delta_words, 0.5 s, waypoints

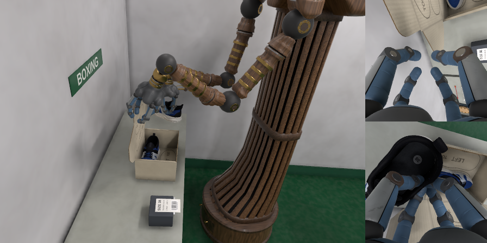R -47 778 1393, 1 99 -12, -56 -9 -82, 8, tips 0 -19 178, 8 -2 178, -1 9 178, -5 -3 176. L -165 588 1001, -42 90 9, 84 35 42, 37, tips 0 29 179, 28 0 179, 0 -28 179, -28 0 179. Base. Camera 1827, 3 52 85, 100 -6 0

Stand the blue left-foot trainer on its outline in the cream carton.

R left 26 up 22 near 177 tipaway 1 cw 33 tipleft 1 close 7t500526483i462502468m501462469r535503471 L left 30 down 19 near 27 tipnear 6 cw 33 tipright 1t500500500i500500500m500501500r501500500 B500500500
